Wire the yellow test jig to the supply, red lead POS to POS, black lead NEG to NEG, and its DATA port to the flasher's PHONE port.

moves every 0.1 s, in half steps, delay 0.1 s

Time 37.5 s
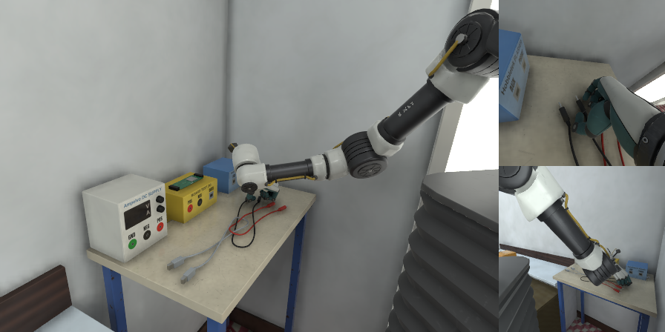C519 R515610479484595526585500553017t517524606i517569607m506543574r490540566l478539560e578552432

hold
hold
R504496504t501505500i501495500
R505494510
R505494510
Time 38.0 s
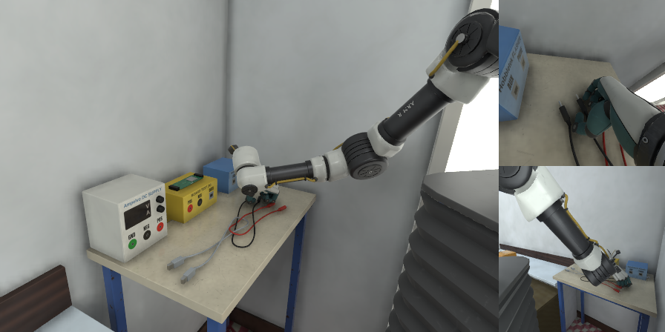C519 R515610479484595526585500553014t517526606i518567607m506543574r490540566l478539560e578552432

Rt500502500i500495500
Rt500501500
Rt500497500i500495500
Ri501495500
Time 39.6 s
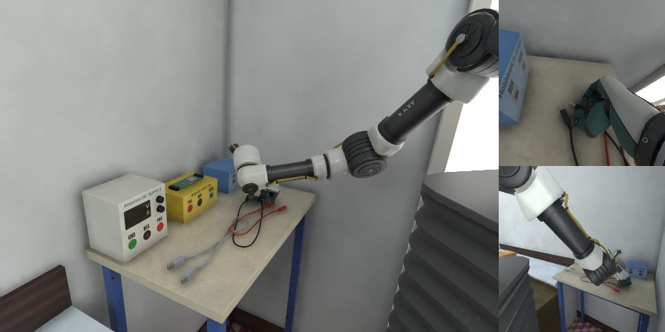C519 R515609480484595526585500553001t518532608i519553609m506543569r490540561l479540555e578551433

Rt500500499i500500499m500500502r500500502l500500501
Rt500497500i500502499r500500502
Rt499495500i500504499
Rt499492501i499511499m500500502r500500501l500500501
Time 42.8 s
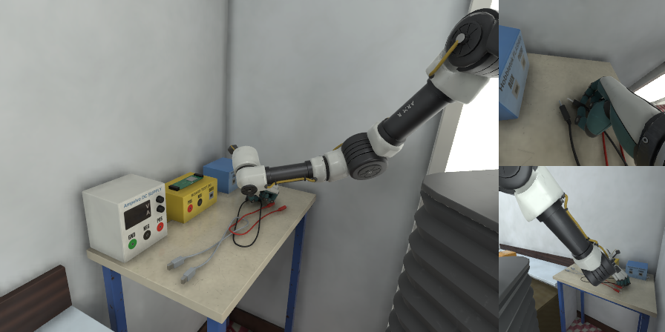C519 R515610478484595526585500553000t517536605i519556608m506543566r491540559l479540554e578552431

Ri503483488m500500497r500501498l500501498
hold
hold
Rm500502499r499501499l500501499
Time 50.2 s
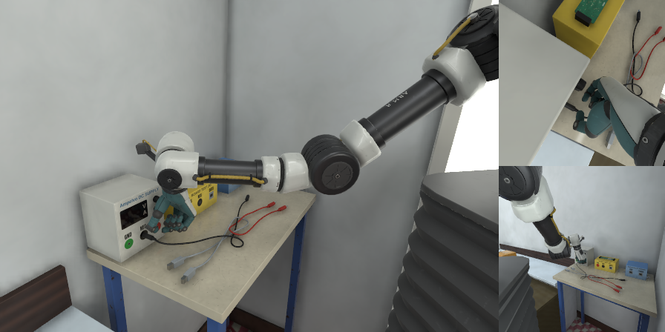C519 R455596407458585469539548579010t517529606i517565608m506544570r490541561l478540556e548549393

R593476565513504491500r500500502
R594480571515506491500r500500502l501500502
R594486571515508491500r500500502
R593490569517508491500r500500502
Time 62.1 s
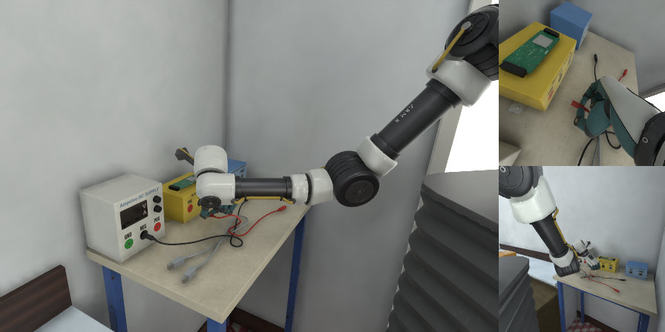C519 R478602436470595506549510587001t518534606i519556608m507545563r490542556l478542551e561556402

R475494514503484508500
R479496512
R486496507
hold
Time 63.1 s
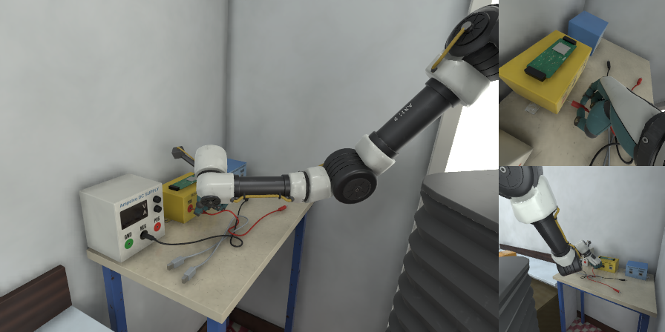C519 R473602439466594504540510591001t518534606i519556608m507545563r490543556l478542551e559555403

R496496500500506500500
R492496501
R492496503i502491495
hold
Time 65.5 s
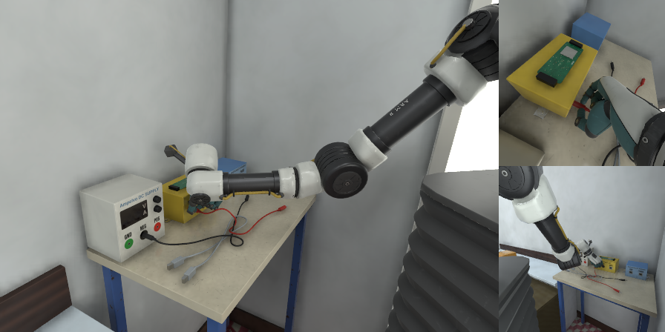C519 R469601441466594505543511590006t517531607i518561609m507545563r490543556l478542551e554552402

R556456498502502498500t501497499i500505499m500498507r500498506l501497504
R581452506502506496500t501501500m500499507r500500505l501499505
R602460516500510496500i500499500m500500506r500500504
R612472528500510496500i500499500l500500503
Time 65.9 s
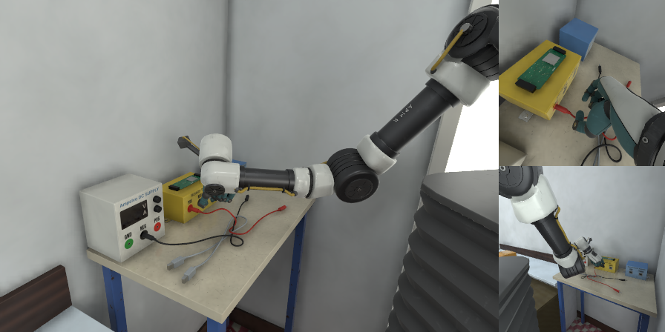C519 R482593441467594507546509588011t518529607i518566608m507543571r490541562l479540556e566558409

R619484535502504494500i500499500r500500502l500499502
R621490537501498492500r500500502l500500502
R621496535501494492500m500500501r500500502
R621500535501494492500l501500501
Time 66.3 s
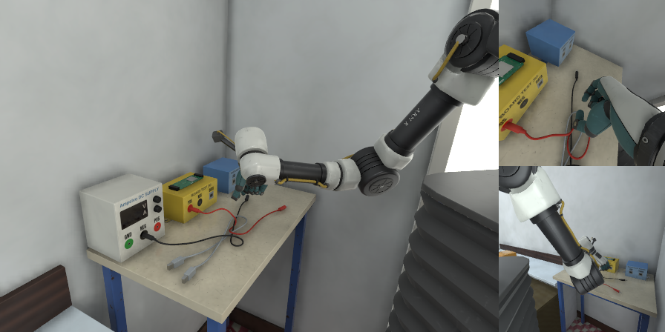C519 R505592448471595508547507588010t518529607i518565608m507544574r490541565l478539559e587558427

R621506533502502494500r500499501
R617512531500512494500
R609520530500522494500
R592524525500528494500
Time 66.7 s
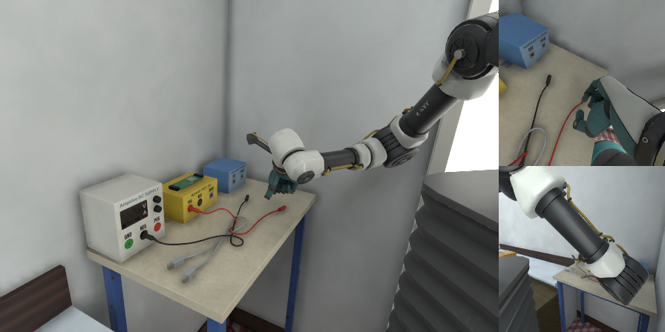C519 R530595455475596510554505584010t518529607i518565608m507544574r490540566l479539559e604543448

R568522519500530494500
R543514511500526496500
R518506505502516498500
hold
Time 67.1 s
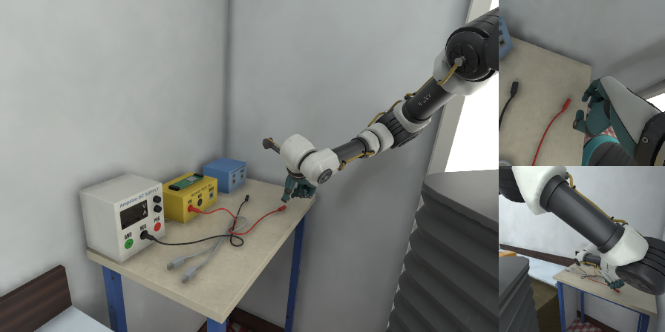C519 R538598458479597514565503576010t518529607i518565608m507544574r490540566l479539559e607537453

hold
hold
R500498498
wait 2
R498498496
hold
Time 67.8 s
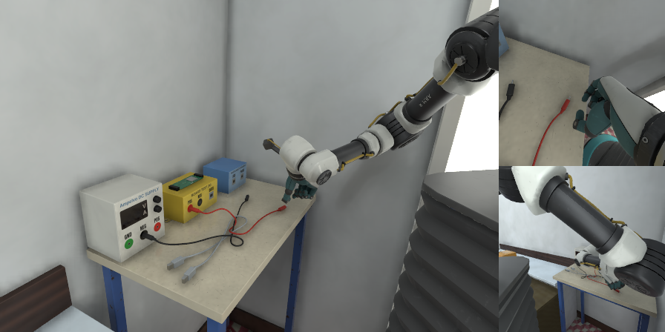C519 R538598458479597514565503576010t518529607i518565608m507544574r490540566l479539559e607538452

hold
hold
R492514505500500498500
R487530511502498496500
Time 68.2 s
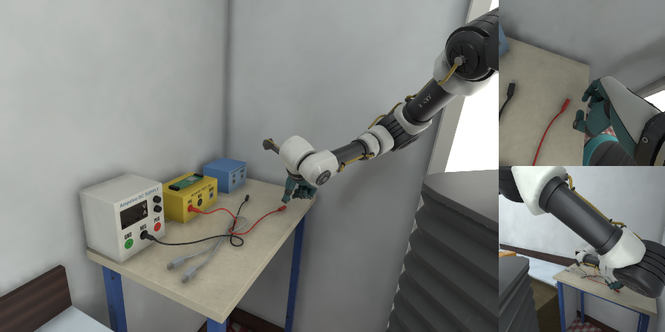C519 R538599458479597514565503576010t518529607i518565608m507544574r490540566l479539559e607539451

R485544511504502496500
R489548509
R487540509502494498500
R485526513502482500500
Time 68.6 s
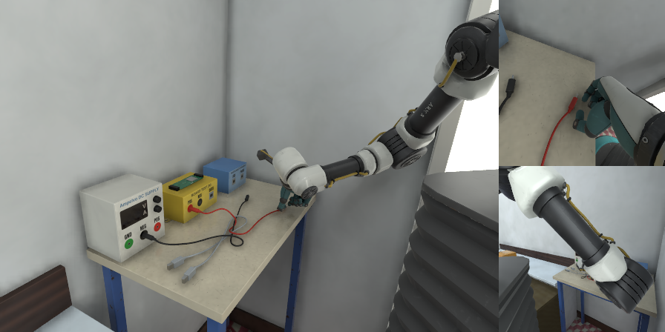C519 R535608460482597515565500576010t518529607i518565608m507544574r490540566l479539559e606549441

R479512520500470500500
R476504522500462500500
R472498524500458500500
R470496522500456500500
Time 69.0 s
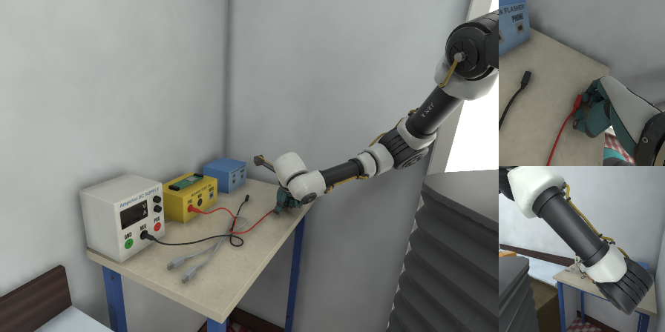C519 R531610465479597511546500589010t518529607i518565608m507544574r490540566l479539559e608547444

R469496520500456500500
R469496516500458502500
R469496512500458502500
R469496510500458500500
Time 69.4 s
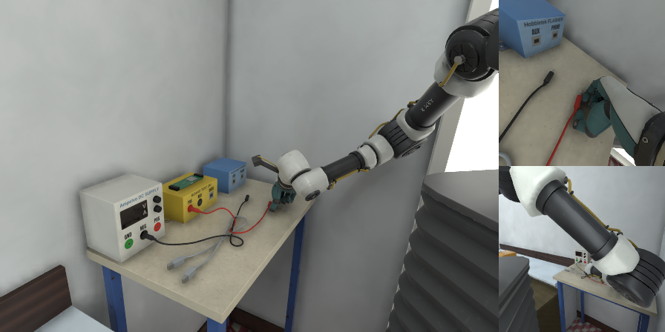C519 R525610468476597504519500598010t518529607i518565608m507544574r490540566l479539559e609541450

R467496509502456496500
R466496507501458492500
R466496503501458488500
R466496501501460488500
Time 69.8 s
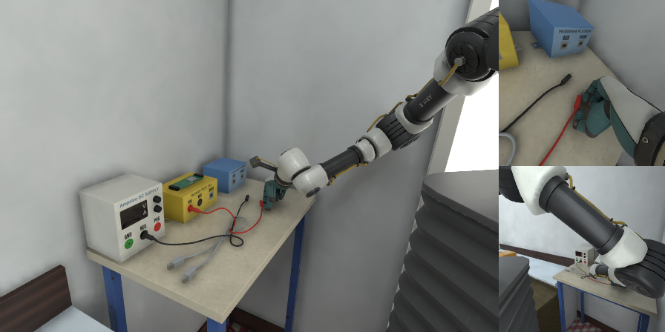C519 R518610470481598498490500600010t518529607i518565608m507544574r490540566l479539559e607537453

R468498498503460488500
R466496497503458490500
R465496495502458494500
R465496491500458498500
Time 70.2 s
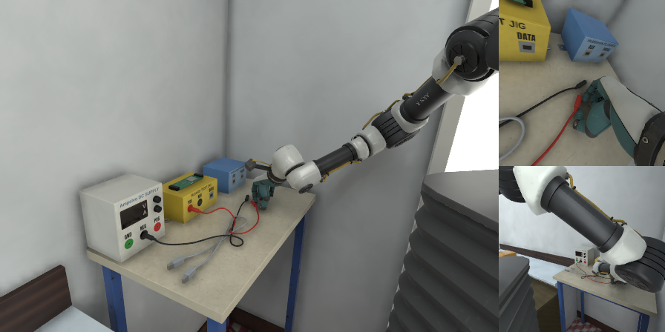C519 R511610469489599495460500592010t518529607i518565608m507544574r490540566l479539559e604536453

R465496489500458500500
R467492488500464500500
R479476492500486502500
R494462496500510502500
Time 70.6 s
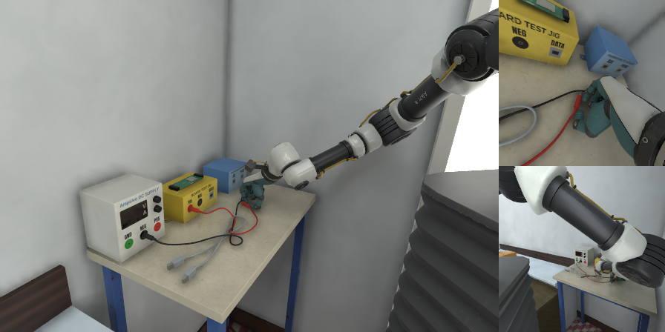C519 R506609468490599493444500583010t518529607i518565608m507544574r490540566l479539559e603534455

R504464496502530504500
R503476492500538506500
R501488490501542508500
R499490490501542508500
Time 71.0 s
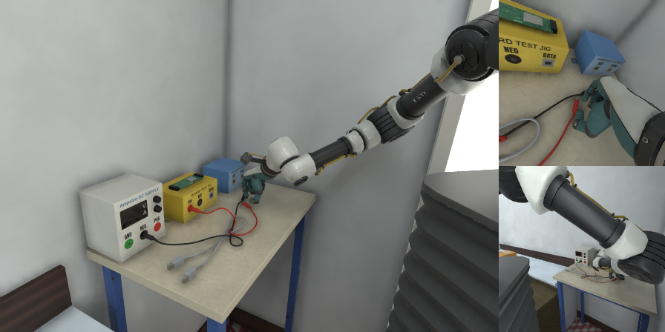C519 R507604467485599496464498593010t518529607i518565608m507544574r490540566l479539559e602536454

R499492490502544506500
R499492490502542506500
R499492490500542506500
R499490492500542506500
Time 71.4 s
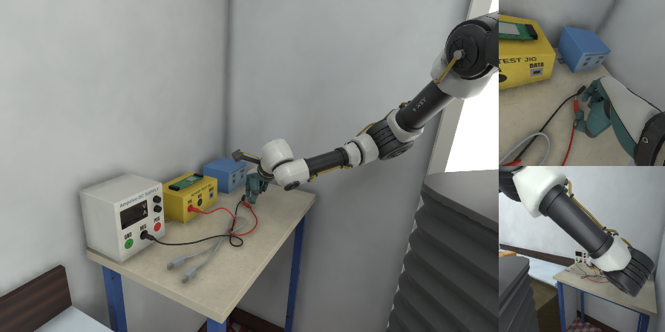C519 R506603466480598502491497600010t518529607i518565608m507544574r490540566l479539559e599545445

R499490492500544506500
R499492492500544506500
R499492490502542504500
R499490490502542504500
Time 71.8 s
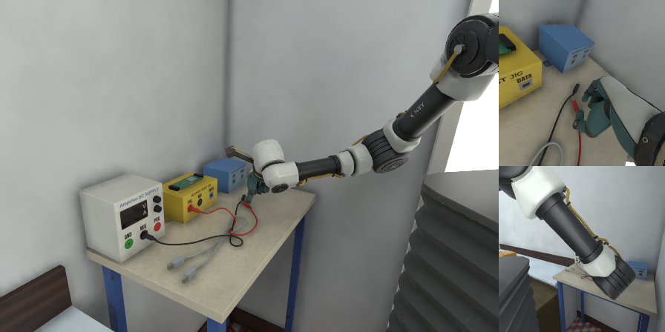C519 R506601465478597508520497598010t518529607i518565608m507544574r490540566l479539559e593552438

R499490490500542506500
R499490492500544506500
R499492492500544506500
R499492490500542506500
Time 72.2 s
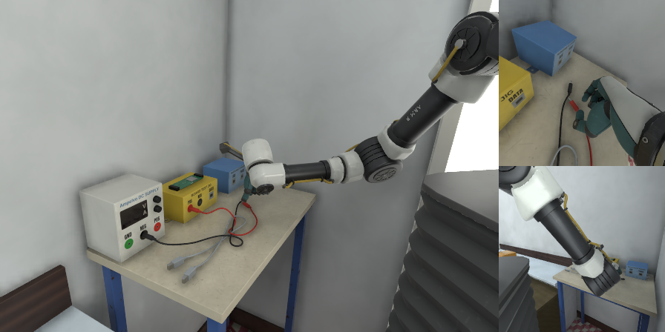C519 R506600464478596515548498588010t518529607i518565608m507544574r490540566l479539559e585555431

R499490490502542506500
R499490492502542506500
R499492492500538504500
R500492494500530504500
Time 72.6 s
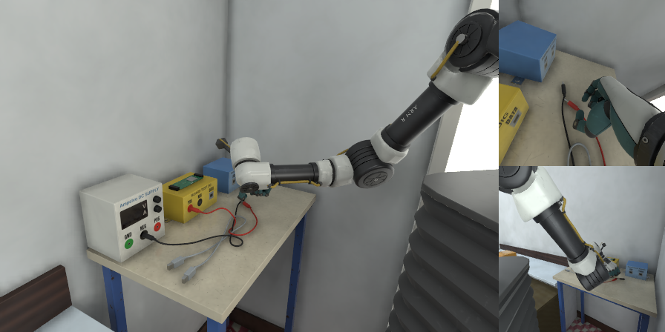C519 R505599463479595522570499571010t518529607i518565608m507544574r490540566l479539559e578556425

R500494494500518502500
hold
hold
R502496500
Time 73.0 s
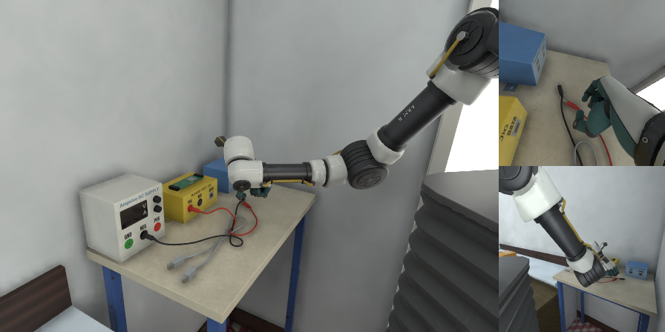C519 R505599462480595523576500566010t518529607i518565608m507544574r490540566l479539559e575556424

hold
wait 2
R502494500
hold
hold
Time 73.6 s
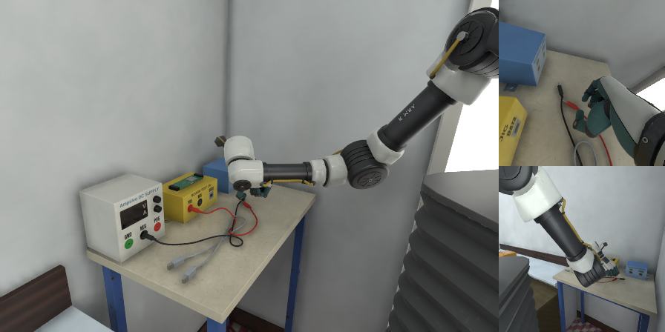C519 R505598462480595523575500566010t518529607i518565608m507544574r490540566l479539559e575555425

hold
R500512506500504500500
R499526516500508500500
R499540520500508502500
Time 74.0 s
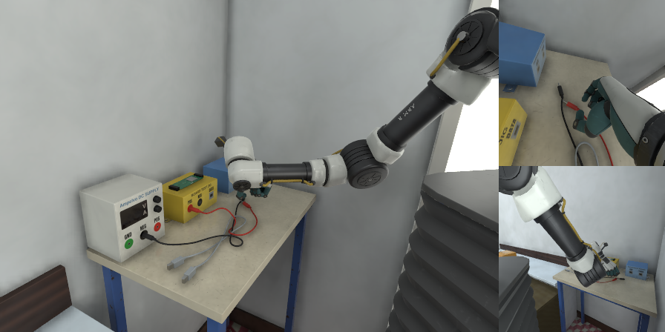C519 R505601464481595524577500564010t518529607i518565608m507544574r490540566l479539559e574555424

R501544518500508502500
R503540510
R502530502
R502516498
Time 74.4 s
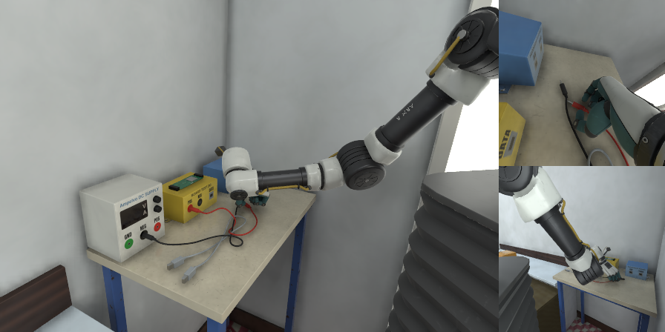C519 R505609467481595524579500561010t518529607i518565608m507544574r490540566l479539559e573556422

hold
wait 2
Rt500505500i501495500
hold
R500494500i500495500
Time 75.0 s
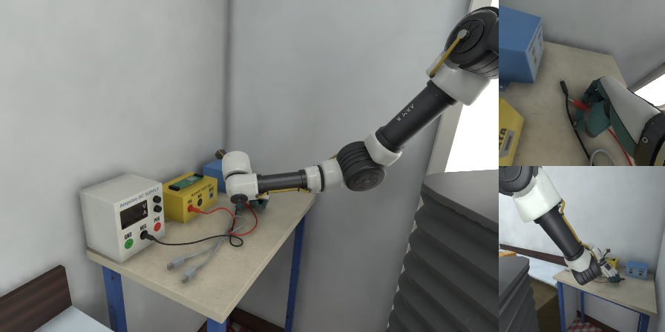C519 R505610466481595524579500561007t518531607i518563608m507544574r490540566l479539559e572556421

Ri500495500
Ri500495500
Rt500497500i501495500
Rt500501498i501497498
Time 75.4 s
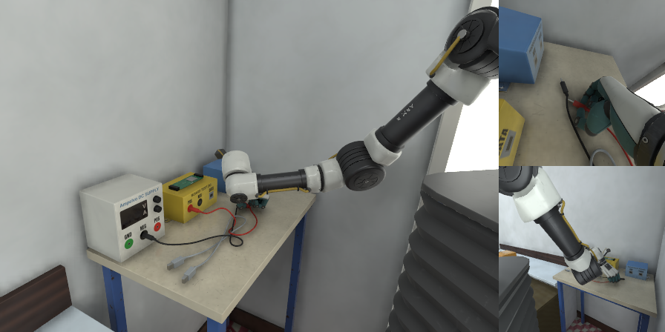C519 R505610467481595524579500561001t518534607i518557608m507544574r490540566l479539559e572556422

Rt501510494i502492494m500500497r500501498l500501498
Rt502518490i503487490r500500497l500500497
Rt502518490i503485490m500500497
Rt502519490i503483489m500500497r500500497l501500498
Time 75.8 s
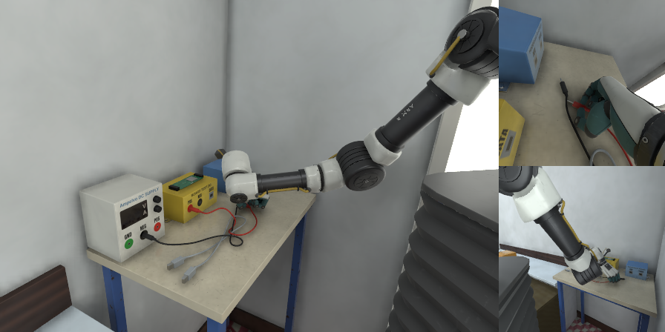C519 R505610467481595524579500561000t518535605i519556607m507544572r490540563l479539557e572556421

R502496498t502514493i503486492m500500497r500500497l501501498
Rt501509496i502490495m500500497l501501498
Rt501507496i502491495m500500497r500500497l500500498
Rm500500497l500500498
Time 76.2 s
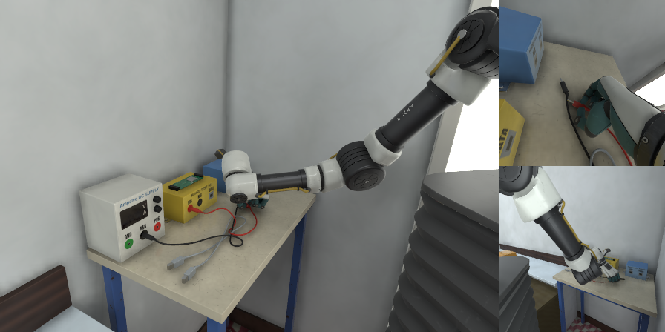C519 R505610467481595524579500561000t518535606i519556608m507544568r490540561l479540555e572556421

Rm500500497r500501497l500500498
hold
Rt501508496m500500497l500501498
hold
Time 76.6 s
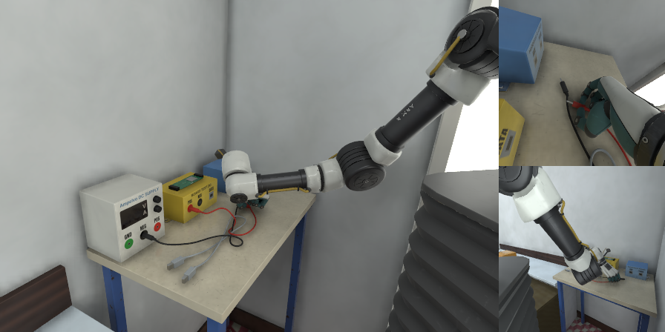C519 R505610467481595524579500561000t518535606i521556608m507544565r490541558l479540553e572556421

Rm500501498r499501499
hold
hold
R497480490498498500500r500501499l500501499
R490464479496496502500
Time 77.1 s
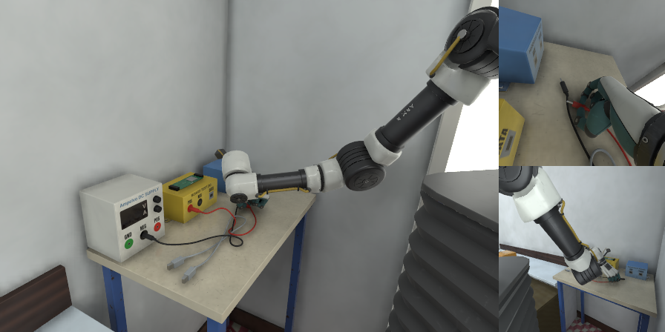C519 R505609466481595524579501561000t518535606i521556608m507545563r490542557l478541551e572556422

R479448457490492507500
R467448434486488507500
R455456413483484509500
R448468398479484510500
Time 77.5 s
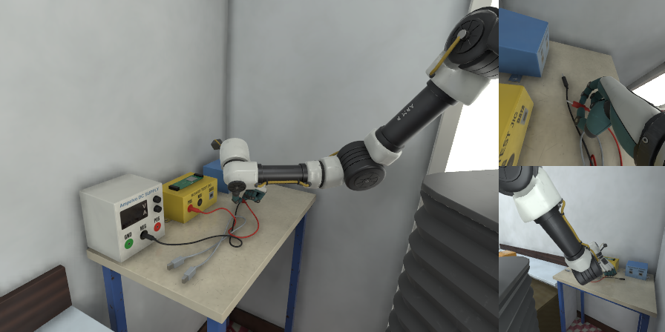C519 R499600455475596514574509567000t518535606i521556608m507545563r490542556l478542551e571556420

R446476394479484512500
R444480392479484512500
R444480392479484512500
R444482394479484512500t501509496i500490495r500501500
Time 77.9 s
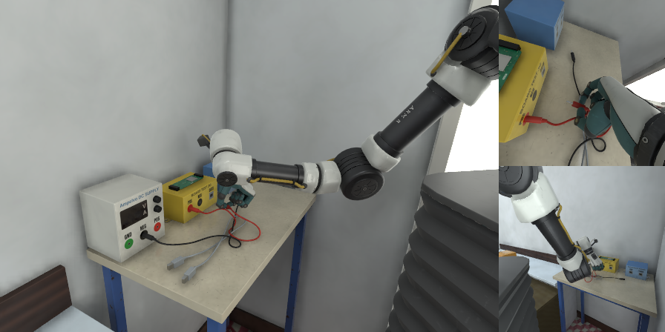C519 R486596431466594496564526572000t518535606i521556608m507545563r490542556l478542551e566557409

R444488398481484511500
R447498404483484509500
R452510415485486509500
R454520427486490507500
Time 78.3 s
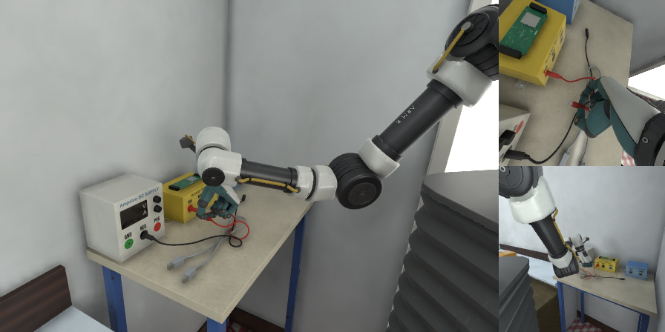C519 R476596415462591483556537574000t518535607i521555609m507545563r490543556l478542550e559557398

R457528441490492507500t501511494i500489493
R458528453492494505500
R462520477494496504500t501513493i500488492
R466506499t501515492i501486490
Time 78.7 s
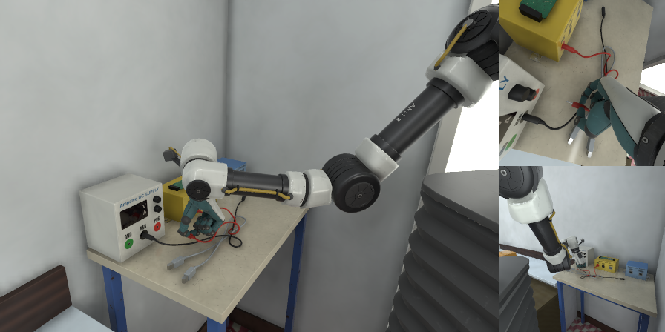C519 R467602406460589477551543574000t518535607i520556609m507545563r490543556l478542550e554554391

R479498508t502517491i502484489
R492494505t501512494i501488492r500500499
Rt501509495i501490493
hold
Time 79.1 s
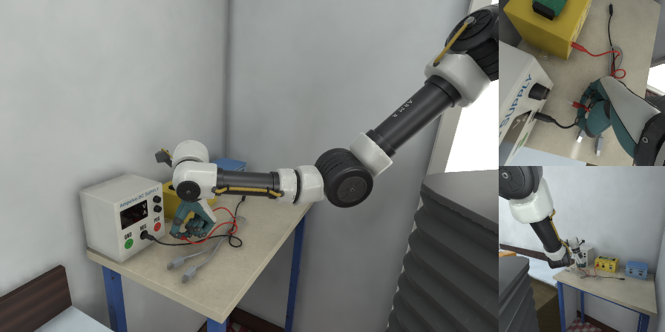C519 R464602407459588476551544574000t517535607i520556609m507545563r490543555l478542550e551552391

hold
Rt501510495i502490494
R500496500
R490496505
R479494512502500502500
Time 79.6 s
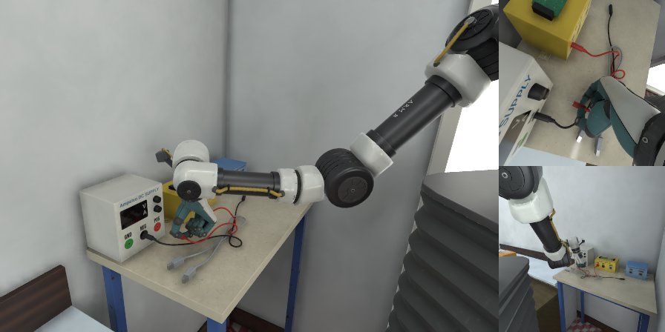C519 R464602407459588476551544574000t517535606i518556609m507545563r490543555l478542550e551551391

R469494518
R467496520502498502500
R469494518
R475496514
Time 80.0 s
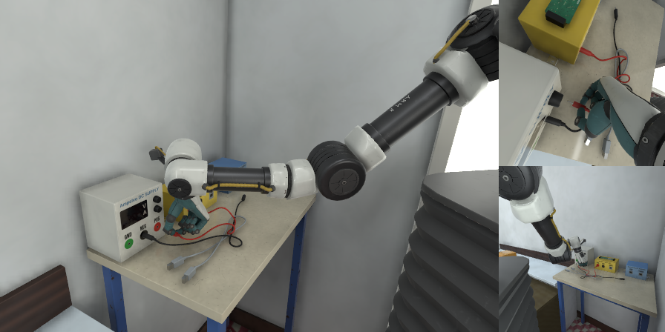C519 R458602411459588477550543575000t517535606i518556609m507545563r490543555l478542550e545546391

R481494509
R486496507
hold
R498494502i503489493
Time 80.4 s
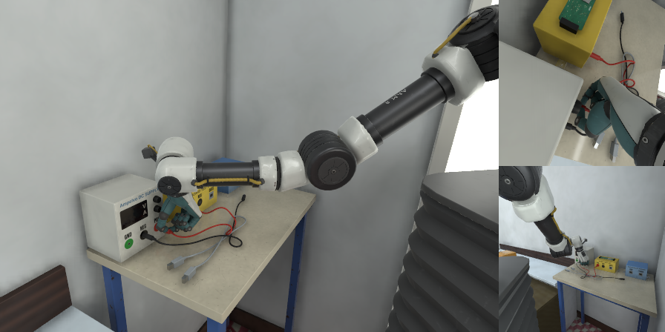C519 R454602412459588476550543575000t517535606i518556609m507545563r490543555l478542550e541542391

Rt502512494i503487492
Rt501514492i503485490
Rt502516491i504484489
Rt502518490i504482487
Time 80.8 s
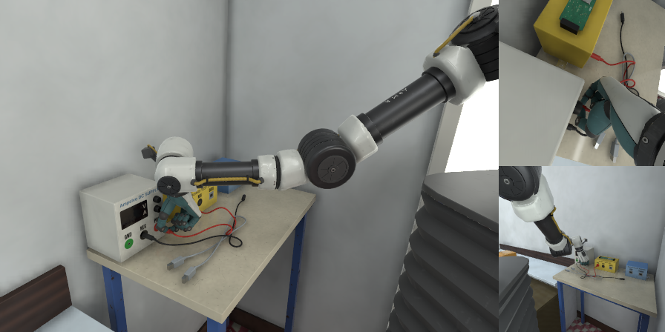C519 R454602413459588477550543575000t516535606i519556609m507545563r490543555l478542550e541542391

Rt503519488i504481485
hold
hold
Rt503519489
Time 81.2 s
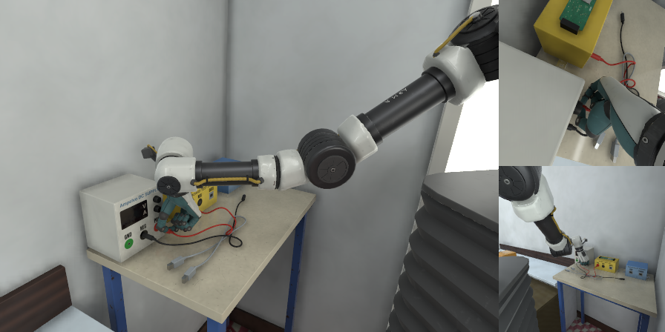C519 R454602413459588477550543575000t516535606i519556609m507545563r490543555l478542550e541542391

hold
hold
hold
hold
R504494498
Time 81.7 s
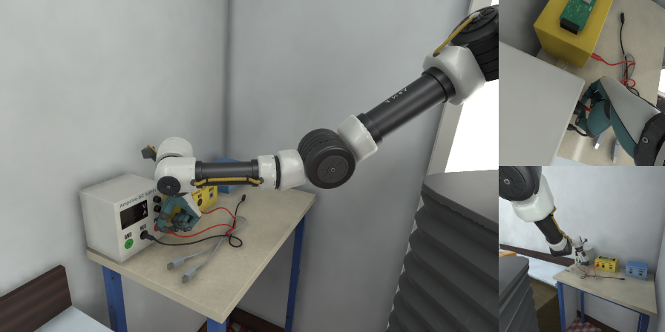C519 R454602413459588477550543575000t516535606i519556609m507545563r490543555l478542550e541542391

R510494493
R515494491
R519496491t502515492i503484489
R516496493t501511494i502488492m500501499
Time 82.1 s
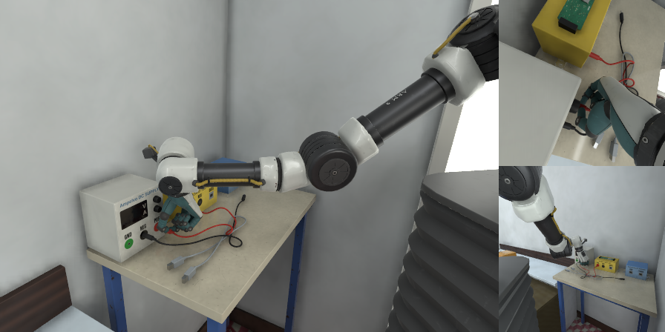C519 R456602412459588477550543575000t516535606i519556609m507545563r490543555l478542550e544545391

Rt501509495i502489493
hold
hold
hold
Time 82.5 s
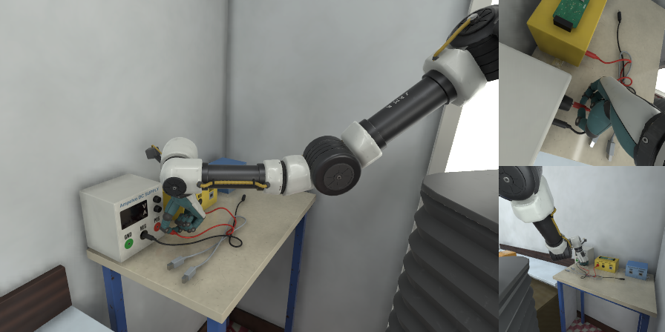C519 R457602411459588477550543575001t516535606i519555609m507546562r490543555l478542550e545545391

R496496500502504506500
R490496505505506510500
R486496507505506510500
R486496507
